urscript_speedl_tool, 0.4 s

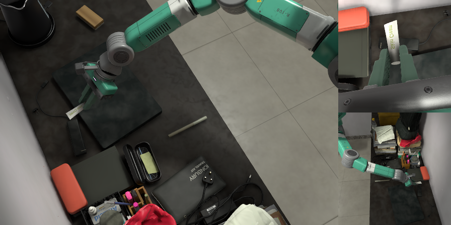R -266 1114 550, -55 74 -38, -57 0 82, 16. Base. Camera 2050, -1 91 42, 100 1 0

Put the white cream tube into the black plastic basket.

speedl(in_tool([0.000, 0.000, 0.000, 0.00, 0.00, 0.00]), a=5)
rq_move(224)
set_base([-0.206, -0.094, -0.001])
